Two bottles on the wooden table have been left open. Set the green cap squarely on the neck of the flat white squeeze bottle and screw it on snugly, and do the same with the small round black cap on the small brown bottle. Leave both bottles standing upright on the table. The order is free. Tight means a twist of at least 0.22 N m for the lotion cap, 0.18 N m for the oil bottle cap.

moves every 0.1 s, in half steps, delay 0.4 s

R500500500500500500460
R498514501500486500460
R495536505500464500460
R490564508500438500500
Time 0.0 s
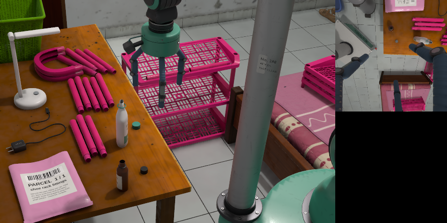C536 R506698540500600500408500540128e558531470

R487584511500416500460
R484596513500404500460
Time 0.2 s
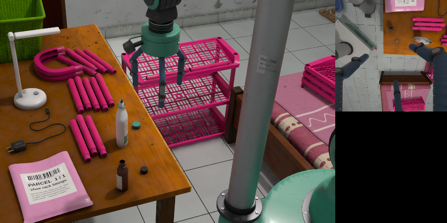C536 R506699540500600500407500536128e557531471

R484598514501402502467
R484596513501402502500
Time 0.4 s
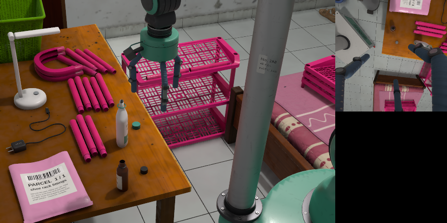C536 R505706541500600500401500514104e555535475

R485596511501402502500
R484598513501402502500
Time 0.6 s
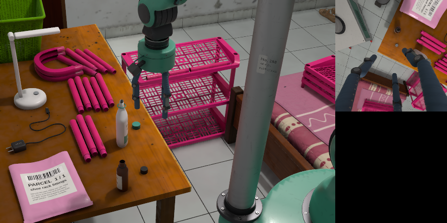C536 R503717543501600499403501477088e550542480

R484598513502402500500
R487594511502406500500
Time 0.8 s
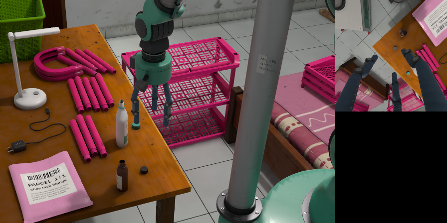C536 R501727544500600499418500443060e546549486

R487588509501412502500
R492572508501426502500
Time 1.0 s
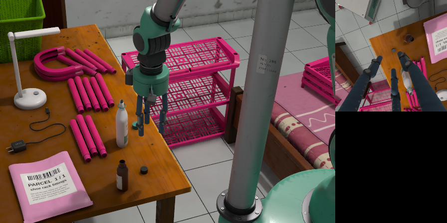C536 R500738546500600499444500417055e542557491

R492554506502442500500
R496532501502464500500
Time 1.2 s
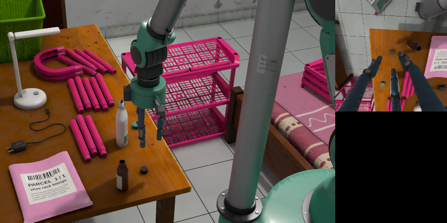C536 R498749547501600499478500402055e538566495

R500512500
hold
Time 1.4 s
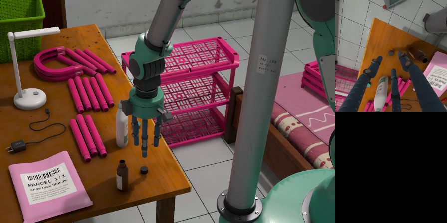C536 R497758548500600499507499400055e535573498

R500498500500500500500
hold
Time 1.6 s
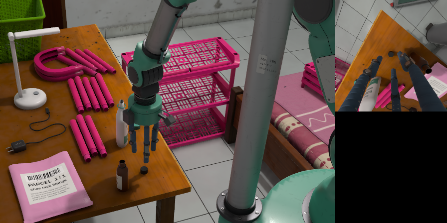C536 R496762548500600500522500403055e534576499

R500500500
R500514500
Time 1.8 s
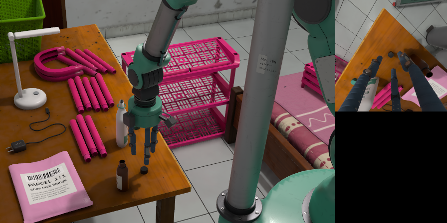C536 R497762548500600500523500403055e534576499

R500538502500500500483
R500556502
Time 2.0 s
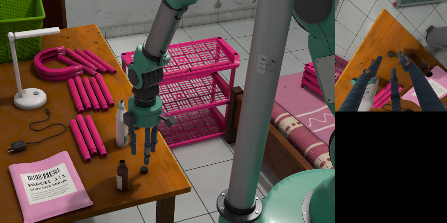C536 R497762548500600500523500403055e534576499

R502560500
R502552499
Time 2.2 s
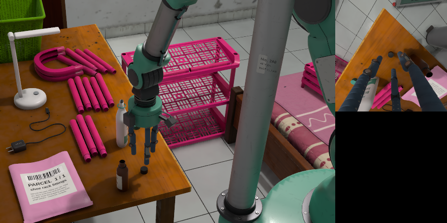C536 R497763548500600500523500403055e534577500

R500540500
R500522500
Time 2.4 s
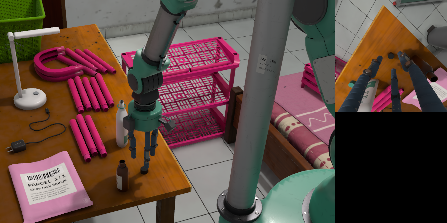C536 R496769548501600500523499403050e532582502

R500508500
hold
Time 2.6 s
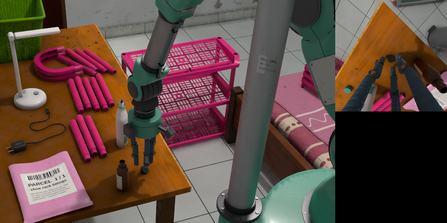C536 R497775548501600499523499403038e531587504

R500500498500500500474
hold
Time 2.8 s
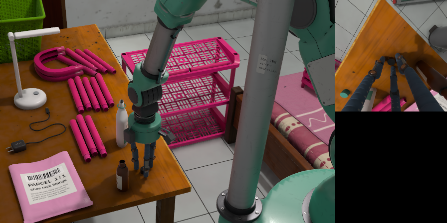C536 R497778548501600500523499403038e530590504

hold
hold
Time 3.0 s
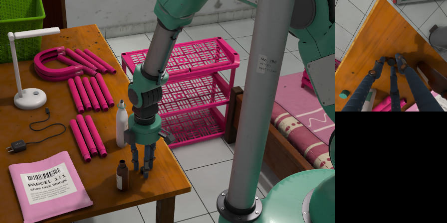C536 R497779548500600500523500403038e530590504

hold
hold
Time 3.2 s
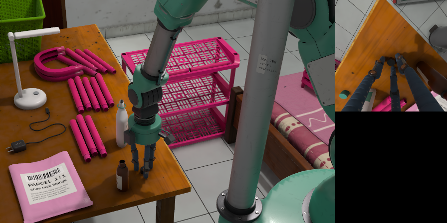C536 R497779548500600500523500403036e530590504

hold
hold
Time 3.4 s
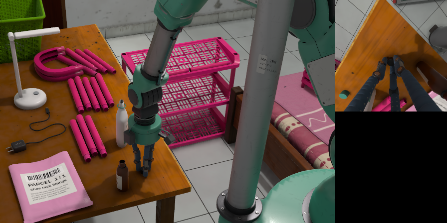C536 R497779548500600500523500403022e530590504

R500476500500478500500
R500452500500454500500
R498426500500430500500
R499414498500414500500
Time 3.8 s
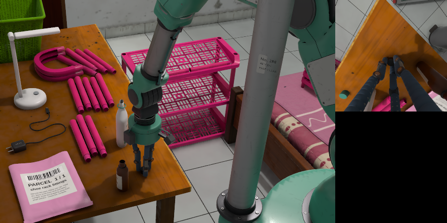C536 R497779548500600500523500403022e530590504

R492408492500406500500
R485412480498406500500
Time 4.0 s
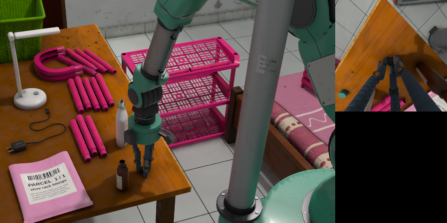C536 R497775548500600500535500406022e532585503

R470426463499406498500
R459440450499408498500
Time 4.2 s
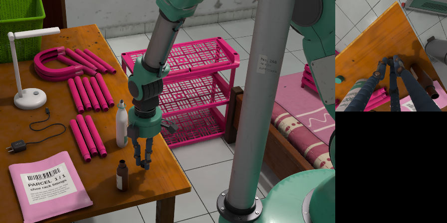C536 R496767548500600501561501420022e534577500

R451462440498428500500
R450480438498452500500
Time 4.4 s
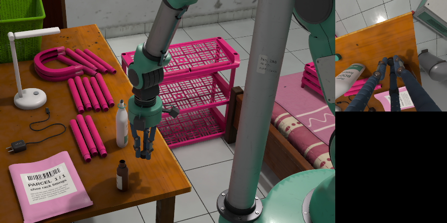C536 R495757547499600501585501447022e535570496

R458494446500476500500
R467500461
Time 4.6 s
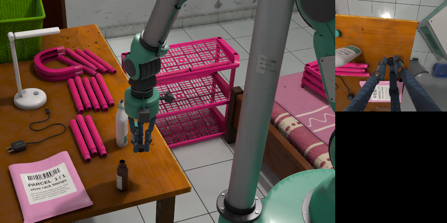C536 R492749542500600501598500480022e534564490

R483502479
hold
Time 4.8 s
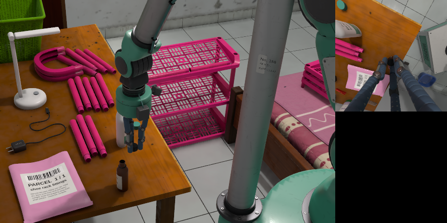C536 R486746535500600500600500504022e531562485

hold
hold
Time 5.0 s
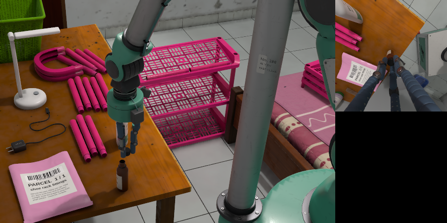C536 R482745530501600501599499511022e528562483

R501508502
R502516507
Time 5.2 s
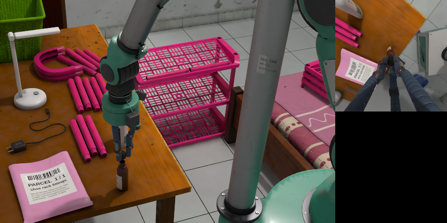C536 R480745528501600501599499511022e528562482

R502518507
R501512502
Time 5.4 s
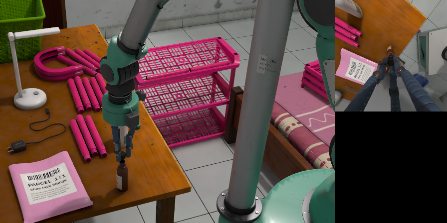C536 R480745528500600500599500511022e528562482

R500510500
R500508500
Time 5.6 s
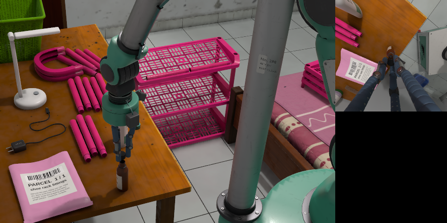C536 R481747529500600500599500511022e528564483

R500506500
R500506498
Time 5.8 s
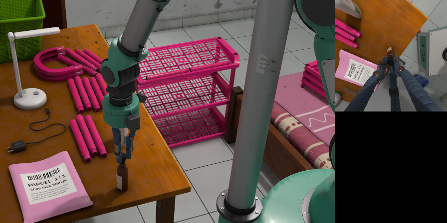C536 R481749529500600500599500511022e527565484

R500508498
R500508500
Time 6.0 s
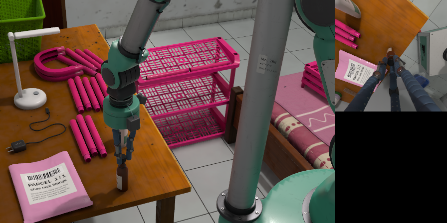C536 R481750529500600500599500511022e527566484

hold
hold
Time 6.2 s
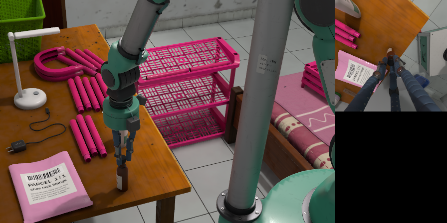C536 R481750529500600500599500511022e526566485

hold
hold
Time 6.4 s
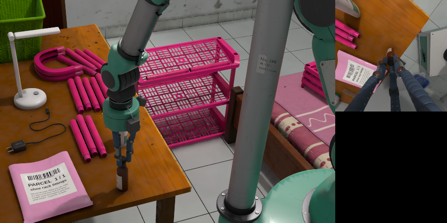C536 R481751529500600500599500511022e526567485

R502508499
R502514499500504500500
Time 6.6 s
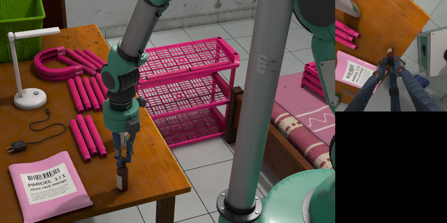C536 R481752529500600500599500511022e526567485

R502516499500522500500
R503516497500544502500
R503518497500572502500
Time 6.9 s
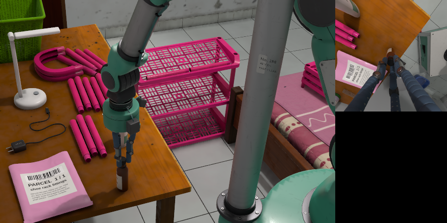C536 R481752529500600500599500511022e526567485

R503518497500592500500
R503518497498600500500
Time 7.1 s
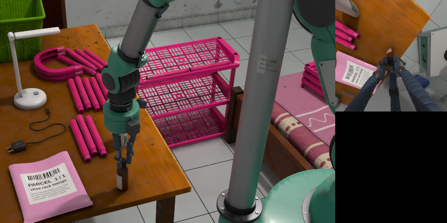C536 R481753529500600500600500507022e526568485

R505518497498602500500
R505518497500604500500
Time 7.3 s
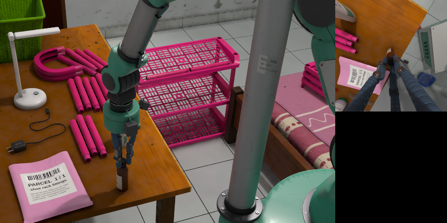C536 R481753529500600500599500487022e526568485

R505520497500604500500
R505520497500604500500
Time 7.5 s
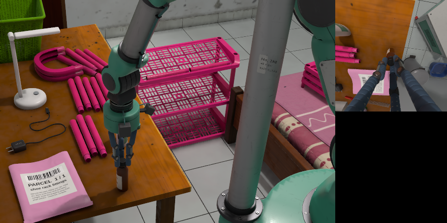C536 R481753529500600501588500452022e526568485

R505520497500604500500
R505520497500602500500
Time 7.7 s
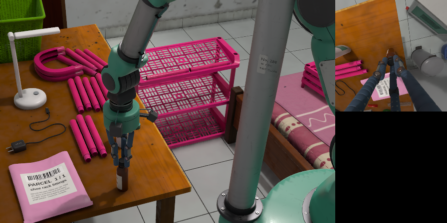C536 R481753529500600500563500422022e526568485

R505520497500602500500
R505520497500604500500
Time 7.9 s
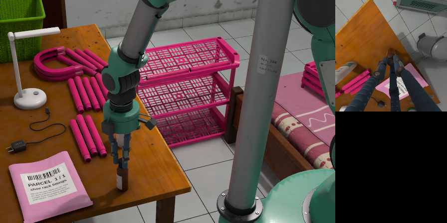C536 R481753529500600500528500404022e526568485

R505522497500604500500
R505522497500602500500
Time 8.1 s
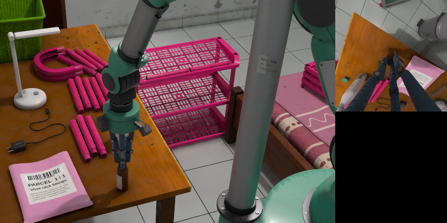C536 R481753529500600500490500401022e526568486

R505522497500602500500
R507522498500604500500
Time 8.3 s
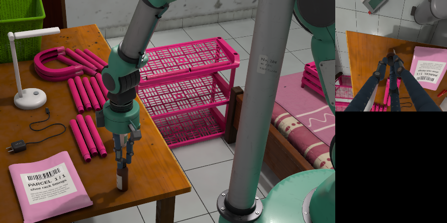C536 R481753529500600500453500412022e526568486

R507522498500604500500
R507524496500604498500
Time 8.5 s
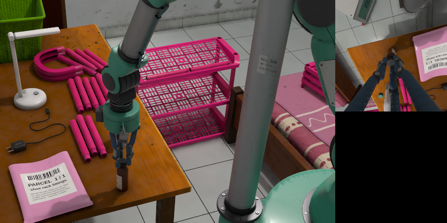C536 R481753529500600500423500436022e526568486

R505524495500604498500
R507524496500602498500
